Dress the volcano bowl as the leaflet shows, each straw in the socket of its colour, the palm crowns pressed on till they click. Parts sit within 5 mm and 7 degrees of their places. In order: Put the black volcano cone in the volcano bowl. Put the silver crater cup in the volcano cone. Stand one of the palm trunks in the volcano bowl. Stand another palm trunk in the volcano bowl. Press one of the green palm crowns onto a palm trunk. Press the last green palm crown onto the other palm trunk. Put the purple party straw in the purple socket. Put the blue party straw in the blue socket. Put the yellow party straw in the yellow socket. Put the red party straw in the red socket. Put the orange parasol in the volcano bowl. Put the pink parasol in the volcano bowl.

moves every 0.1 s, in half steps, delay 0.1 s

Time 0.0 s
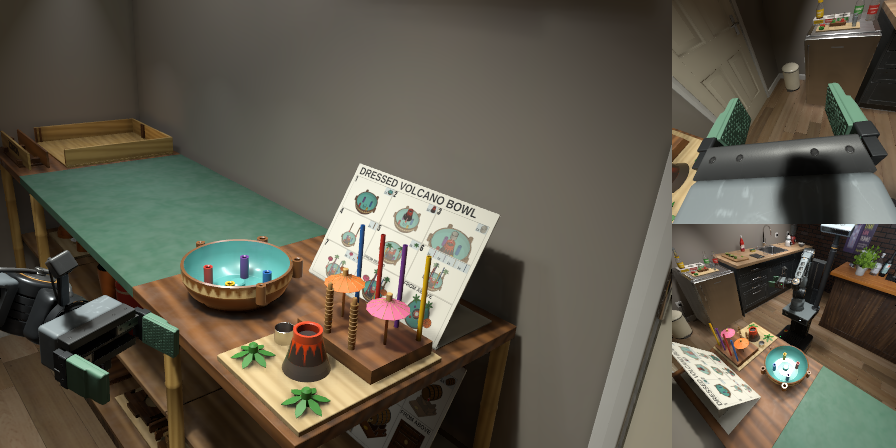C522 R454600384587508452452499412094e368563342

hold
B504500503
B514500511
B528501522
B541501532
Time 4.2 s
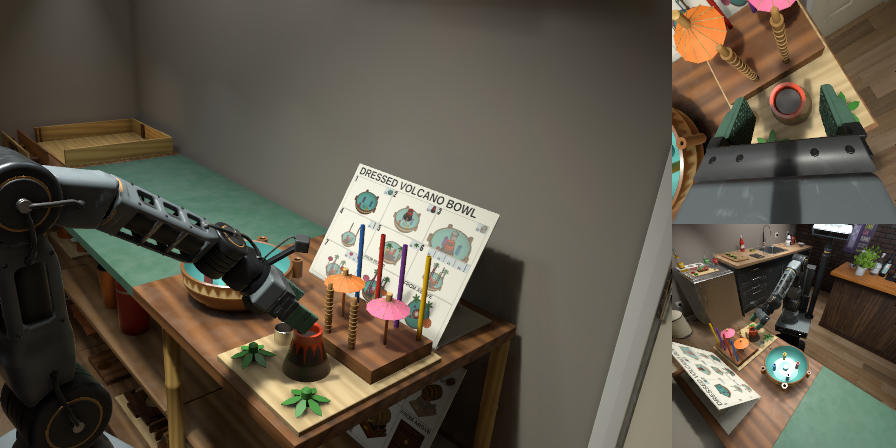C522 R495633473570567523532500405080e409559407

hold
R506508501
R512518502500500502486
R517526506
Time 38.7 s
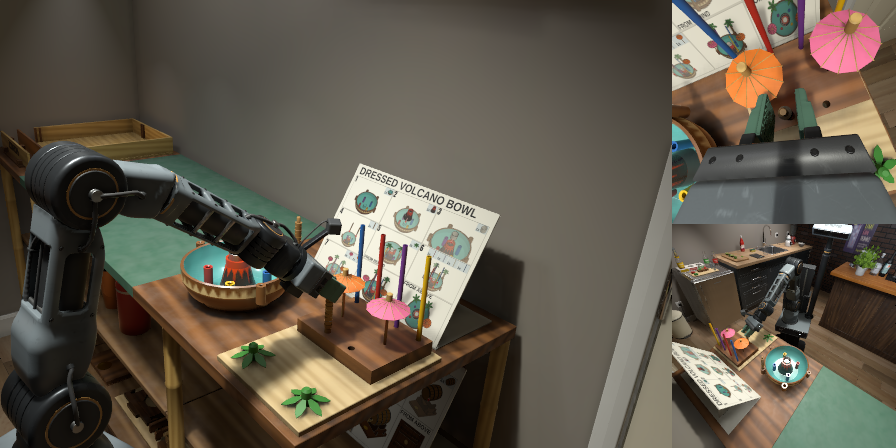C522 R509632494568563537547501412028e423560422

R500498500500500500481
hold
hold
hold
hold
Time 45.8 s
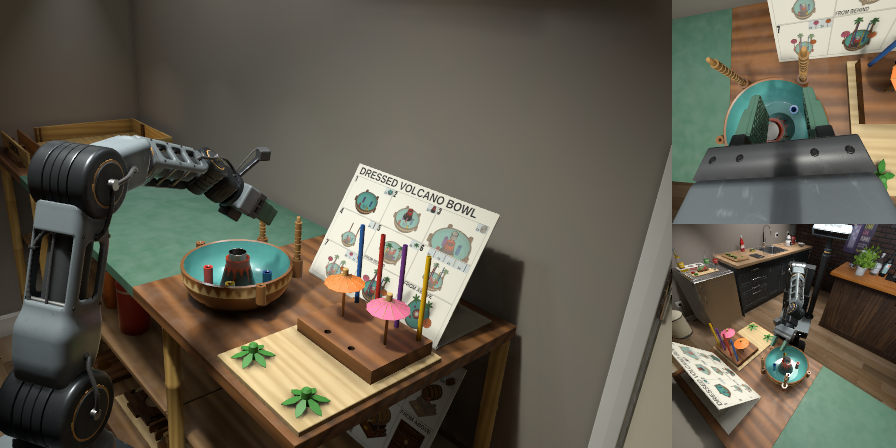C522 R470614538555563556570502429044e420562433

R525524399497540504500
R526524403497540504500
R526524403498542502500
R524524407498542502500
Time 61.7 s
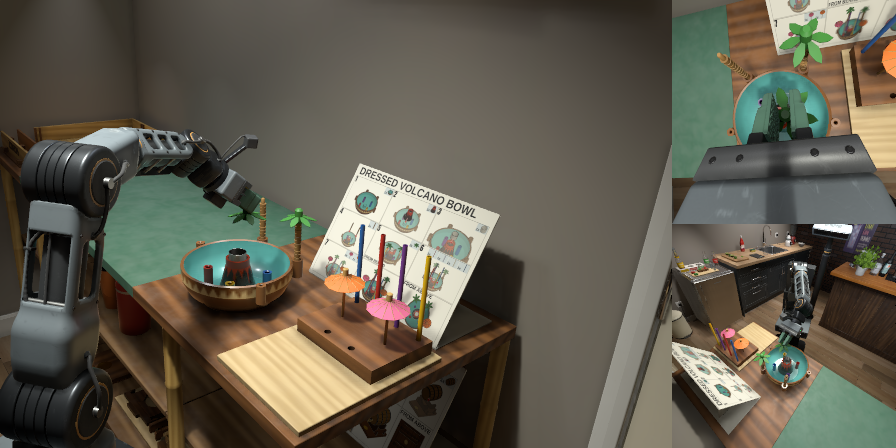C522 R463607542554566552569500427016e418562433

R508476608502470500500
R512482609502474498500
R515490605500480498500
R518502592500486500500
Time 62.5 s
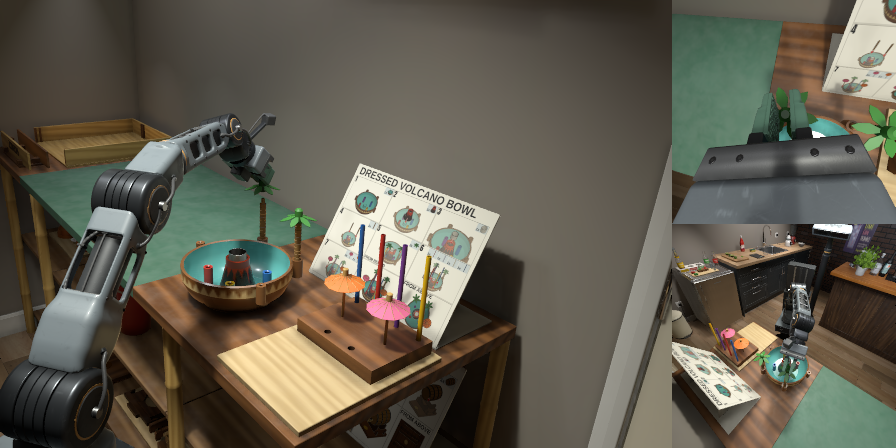C522 R466605578540566564585500447016e426581464

R504508503500500500500
hold
hold
R500504498
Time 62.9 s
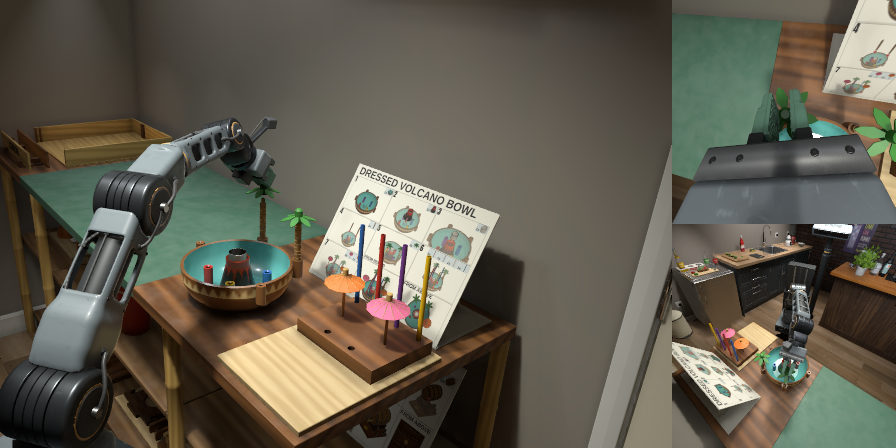C522 R467607579540566564585500447016e426582464

R498508498
R498512498
R498512498
R500514500
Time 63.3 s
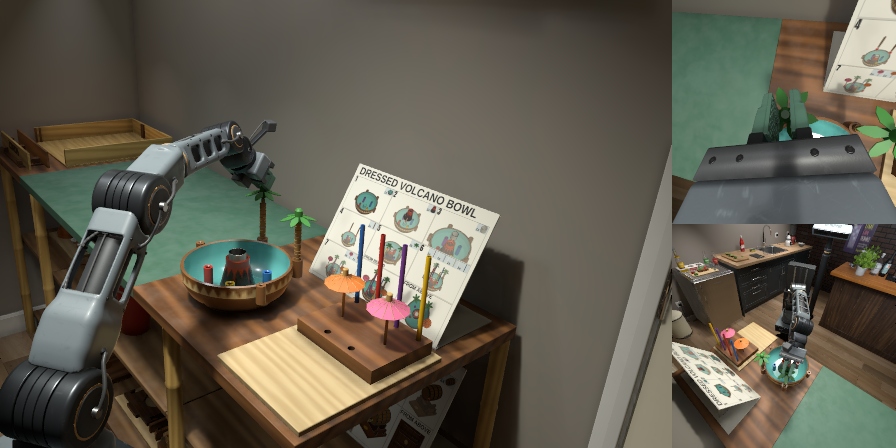C522 R467609578540566564585500447016e426581464

R500518500
R500520500
R500516498
R500512500
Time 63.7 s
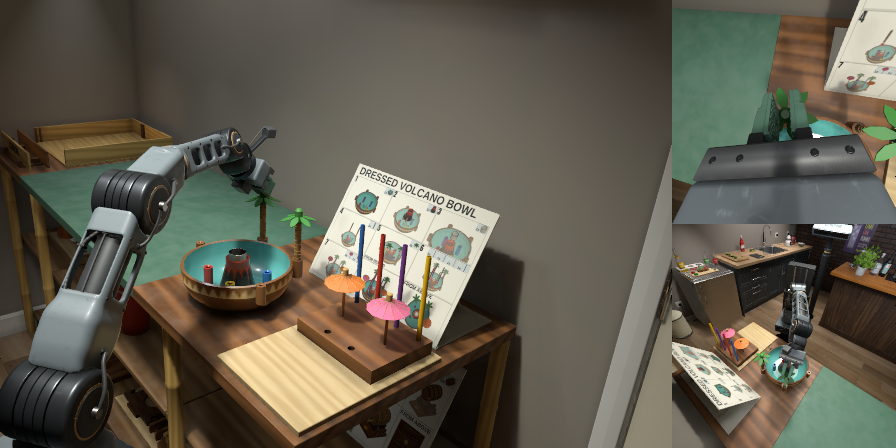C522 R466612578540565564585500447016e426581463

R502514500500500502500
hold
hold
R500506500
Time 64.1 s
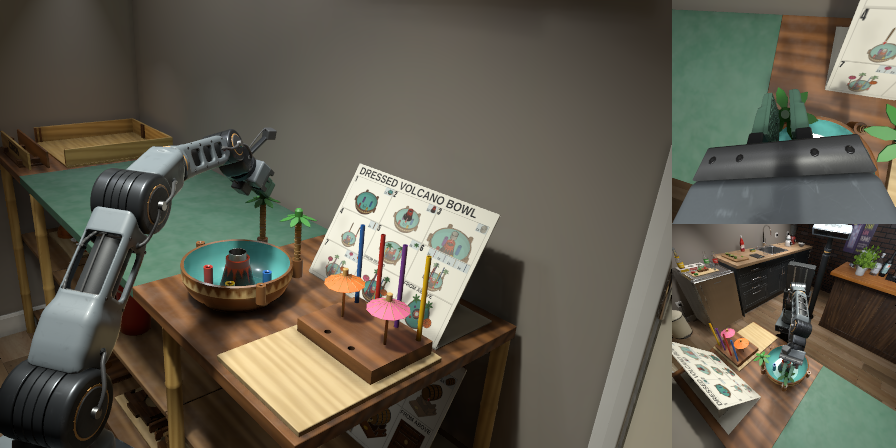C522 R466612578539565565585501447016e426580463

R500500500
R502496500
R502492500
hold
R500496500
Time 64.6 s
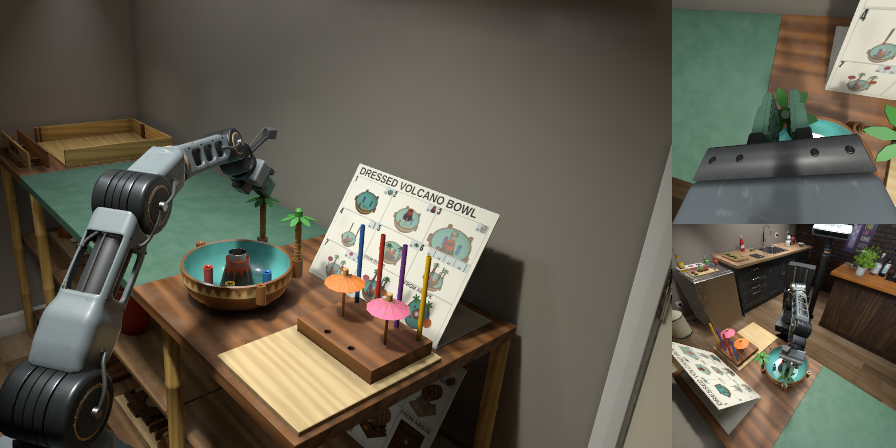C522 R467612578539566564585501447016e426581464

hold
hold
R500502500
R500504500
R500506500
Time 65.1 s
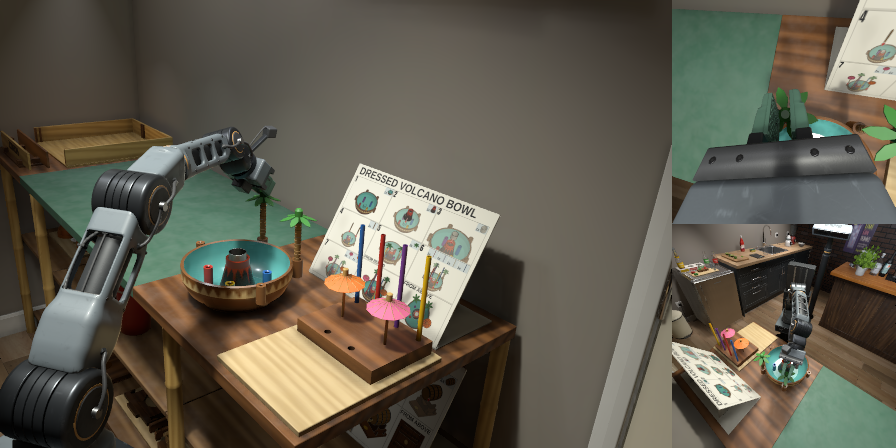C522 R467612578539566564585501447016e426581464

R500504500500500500520
hold
hold
hold
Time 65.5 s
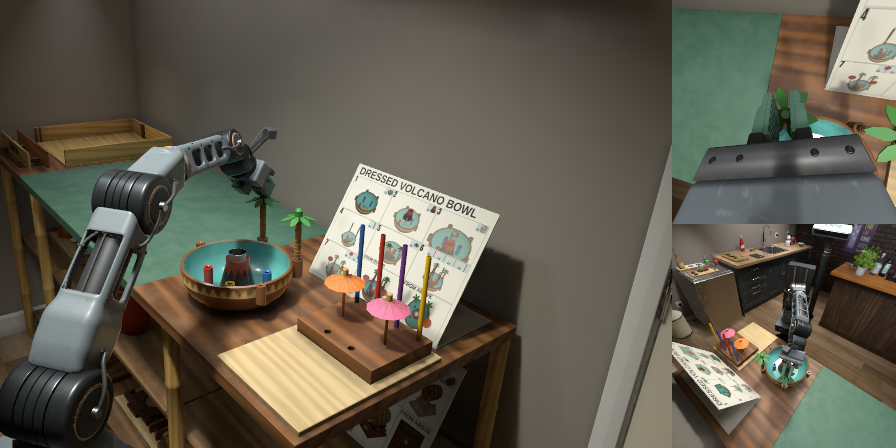C522 R467612578539566564585501447016e426581464

hold
hold
hold
hold
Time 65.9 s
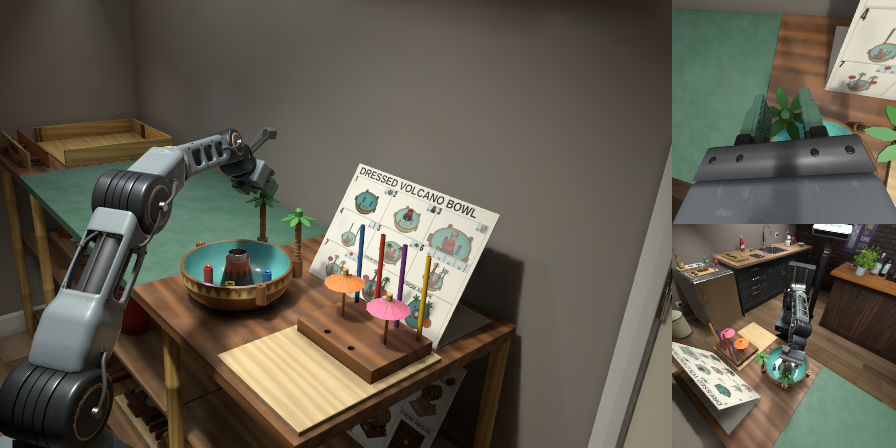C522 R467612578539566564585501447036e426581464

R500498498
R496486491
R493470484500500500496
R491458474
R499456465
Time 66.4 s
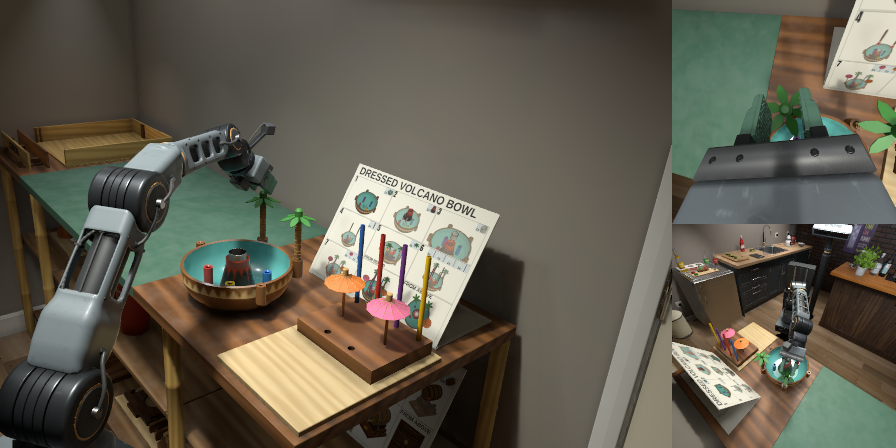C522 R466608576539566564585501447036e426579462

R519460447500504500500
R543466433500508500500
R561472423500512500500
R572478419500516500500
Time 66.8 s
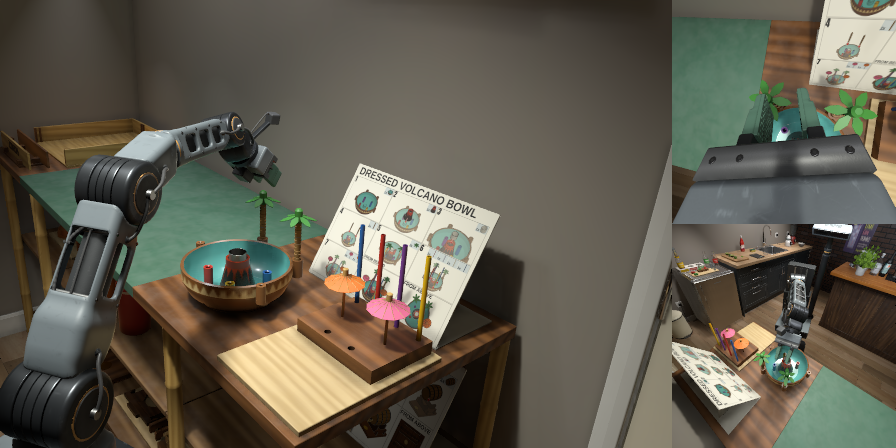C522 R473600562542565563582501443032e426570450

R577486416500522498500
R577488416500526498500
R577492416500528498500
R581492417500530498500
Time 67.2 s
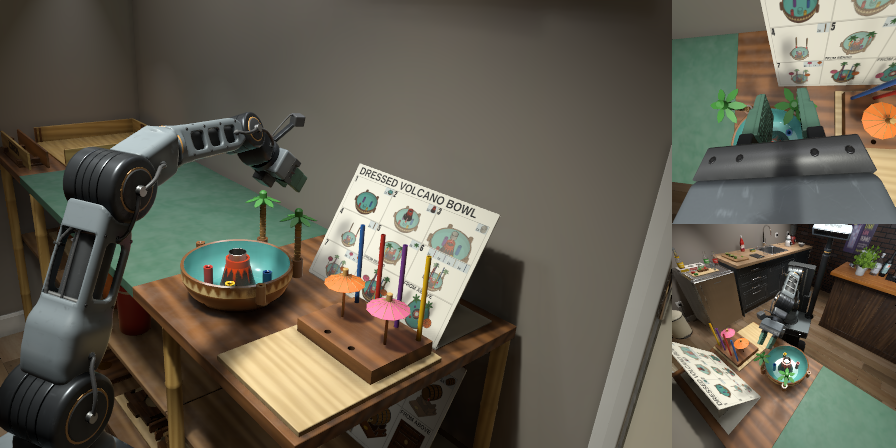C522 R489597545553564555571501430032e427566440

R580496419500530498500
R580496419500530498500
R583498417501532496500
R583500417501532496500
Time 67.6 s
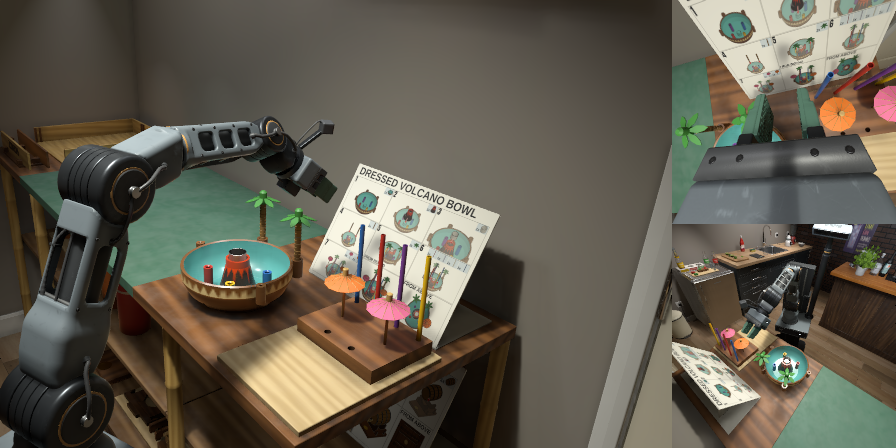C522 R507596527565563543554501416032e428564435

R582504419500528498500
R582504421500526498500
R582508421500522498500
R581514425500518498500
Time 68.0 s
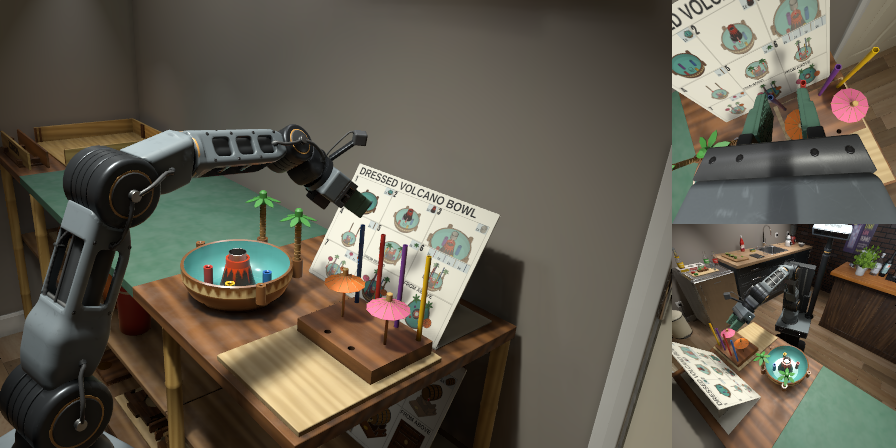C522 R522597513572562531540501408032e431564432

R575520434500514498500
R566526448500508498500
R545530471500504500500
R527528487
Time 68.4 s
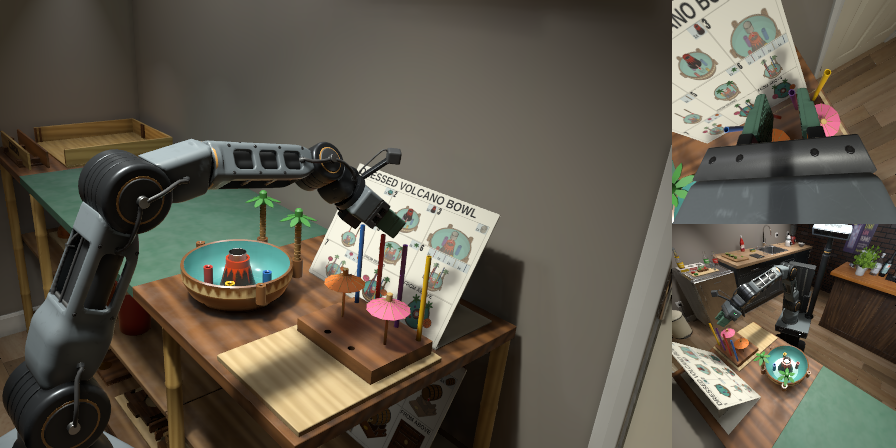C522 R538602500575561526532501405032e436565431

R510516500
hold
hold
R500500500
R502502500
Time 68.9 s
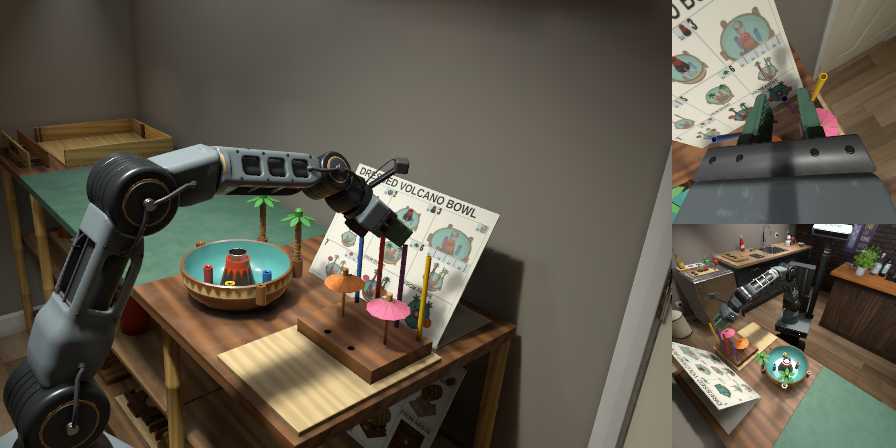C522 R539604500575561525531501405032e438566432

R507510504
R513520507500500498490
R519530508
R521534506
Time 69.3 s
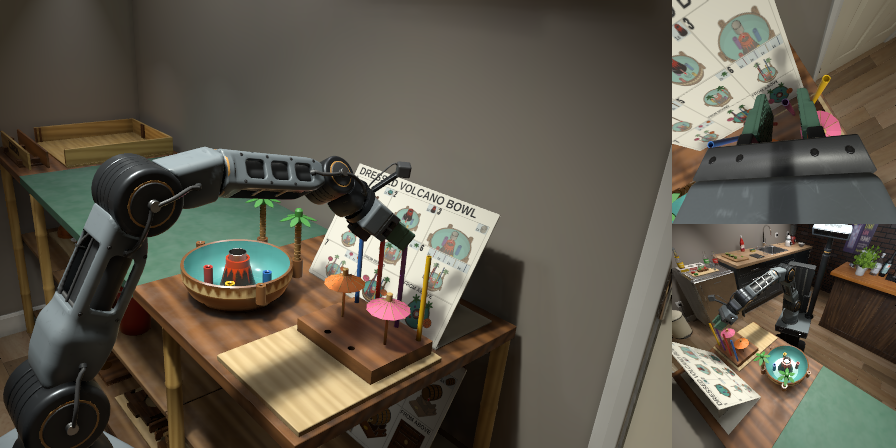C522 R541607501575561525531501405032e439566433

R519528506
R514522503
R506510501
hold
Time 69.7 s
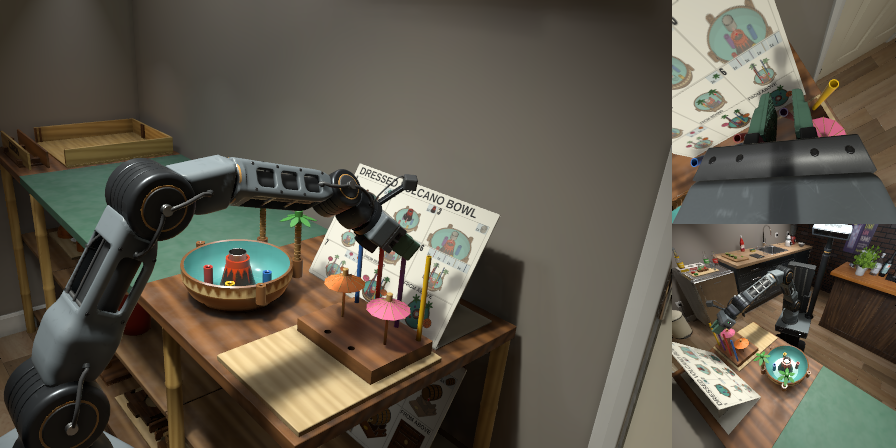C522 R544613502575561525531501405022e442569435

hold
R500500500500500500484
hold
hold
hold
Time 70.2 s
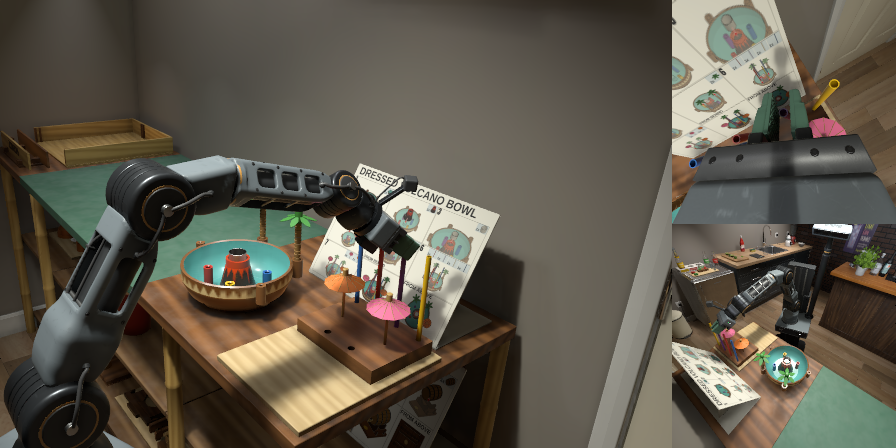C522 R544613502575561525531501405010e442569435

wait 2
R500496500
R500484500
R500470500
R500454500
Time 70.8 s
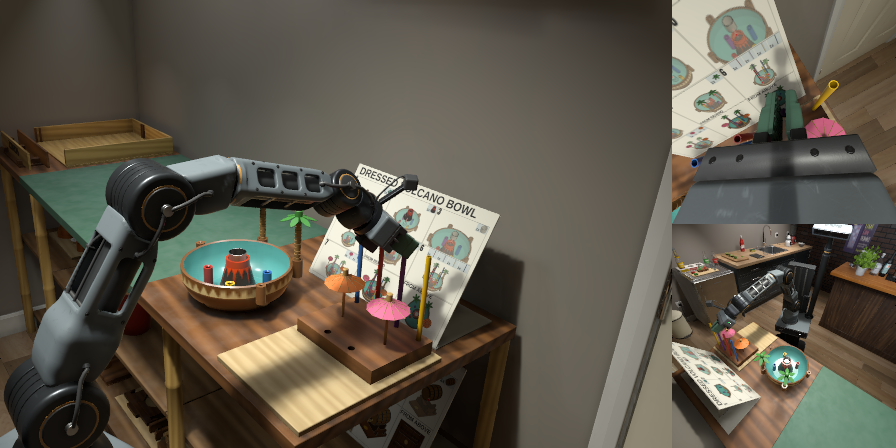C522 R544611502575561525531501405009e442568435

R500442500
R498424500
R494410501500498500500
R485398501500496500500
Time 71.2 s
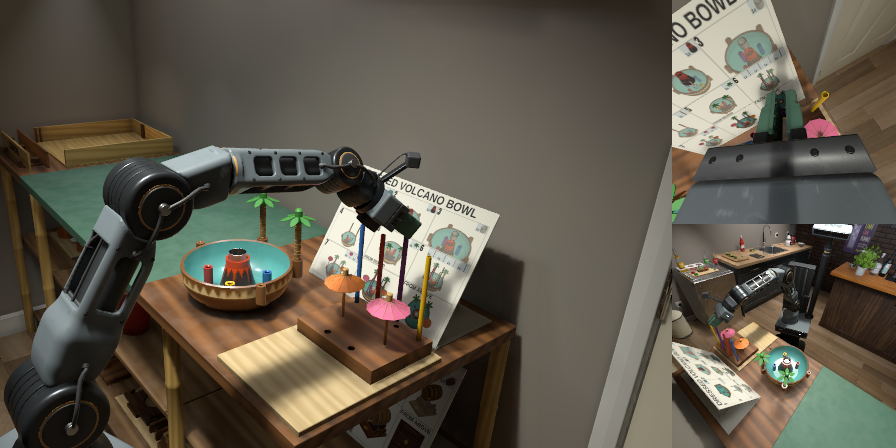C522 R544597502575561525531501405009e441568434

R479392502500494500500
R469392502500492500500
R460394504500492500500
R450400506500490500500
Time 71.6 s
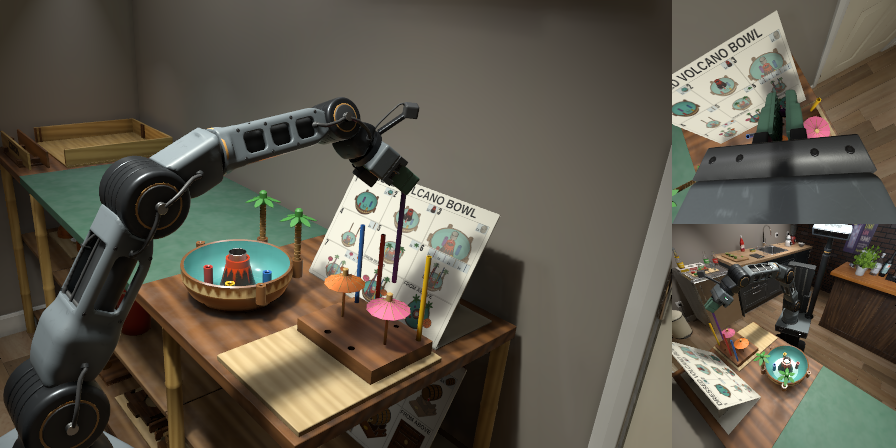C522 R540578502574561528535501406009e440567434

R441404510500490500500
R432412514500488500500
R425420519500486500500
R417430526500486500500
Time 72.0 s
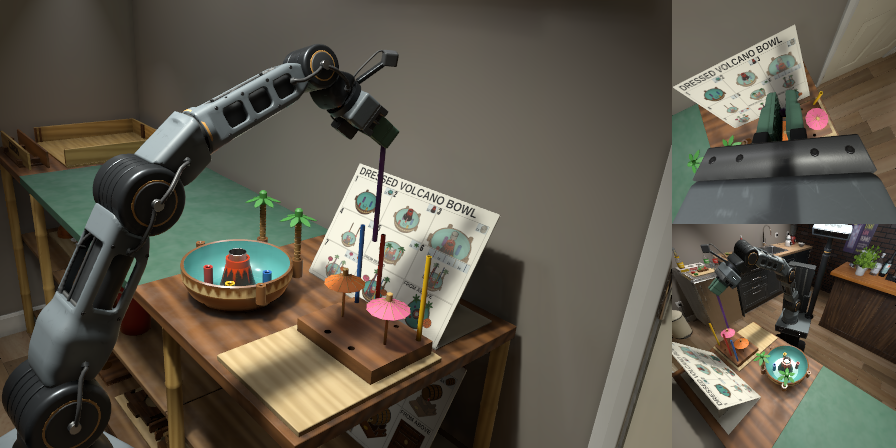C522 R526555504571561535543501410009e437567435

R410440532500484500500
R406454540500484500500
R403464545500484500500
R403478555500484500500
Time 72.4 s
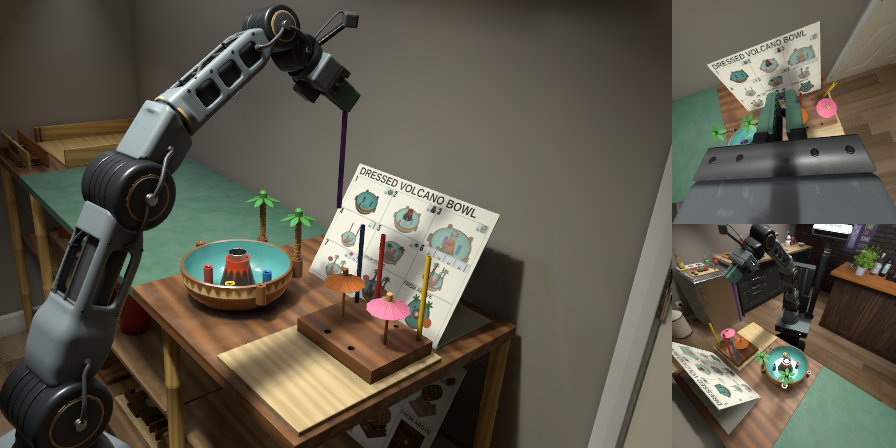C522 R509544510568561542552500415009e434566437

R403492562500482500500
R408506567500482500500
R412516571500484500500
R419530577500484500500
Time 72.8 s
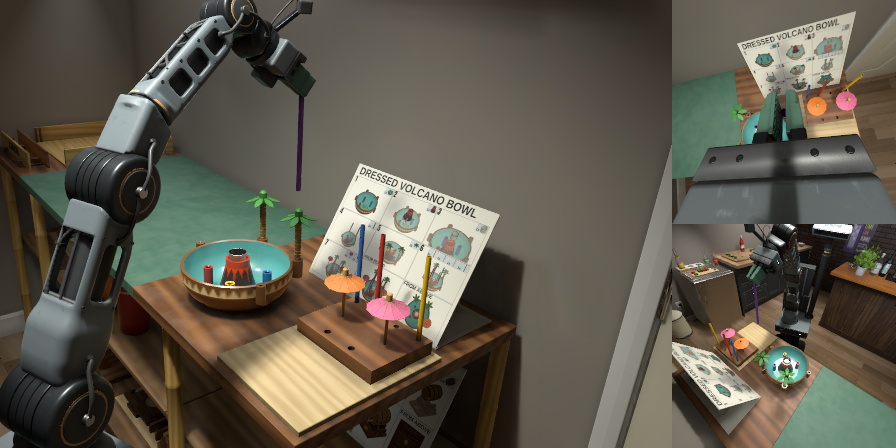C522 R486542524562561550563500422009e426566440

R424540578500484500500
R433550578500484502500
R439560577500484502500
R450570575500486500500
